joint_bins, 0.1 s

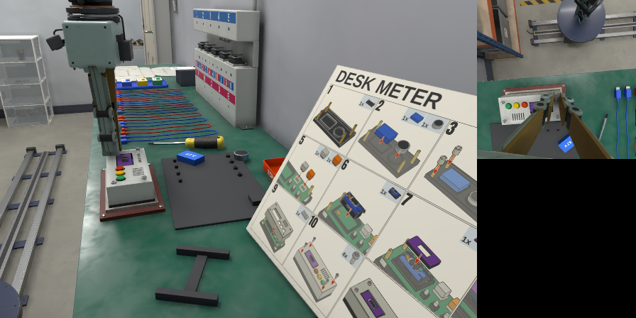R joints -25 36 119 0 25 167, 626 277 79, 0 0 -100, -61 79 0, 15. Torso joints 146. Base. Camera 1214 -178 346, -48 79 -40, 85 52 1

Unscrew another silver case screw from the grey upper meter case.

128 128 128 128 128 128 12 128 128 128 128
